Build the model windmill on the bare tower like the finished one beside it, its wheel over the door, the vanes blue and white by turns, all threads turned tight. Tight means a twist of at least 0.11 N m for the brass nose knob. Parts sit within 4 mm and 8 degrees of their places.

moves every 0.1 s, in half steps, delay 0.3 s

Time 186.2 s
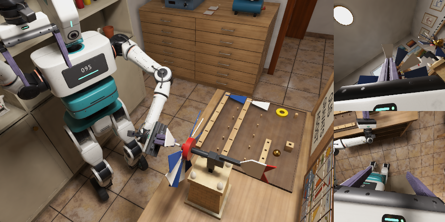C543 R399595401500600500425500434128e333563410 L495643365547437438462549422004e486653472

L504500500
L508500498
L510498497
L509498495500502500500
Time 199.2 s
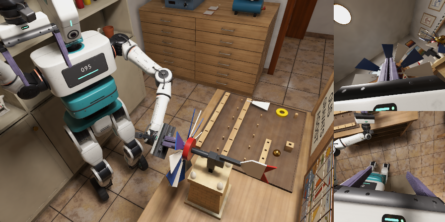C543 R399595402500600500425500434128e333563410 L502643362545438436461550423004e485657473

hold
hold
hold
hold
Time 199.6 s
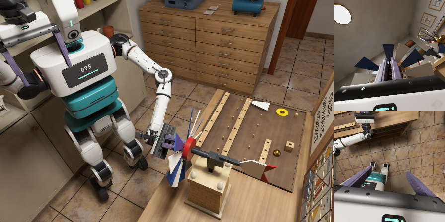C543 R399595401500600500425500434128e333563410 L502643362545437436461551423014e485657473

L491500505e503496501
L476500514501500502500e508496507
L465502529502498504500e514498515
L465506545501498506500e519502524
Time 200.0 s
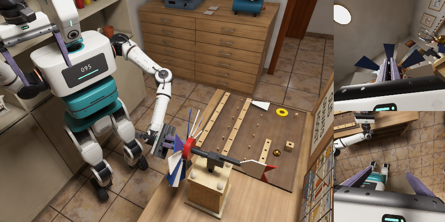C543 R399595402500600500425500434128e333563410 L502643362545437436461550423010e485657473

L488516569503496514500e532504544
L519530594505494522500
L545538607506492529500
L563538607506492533500e543506593
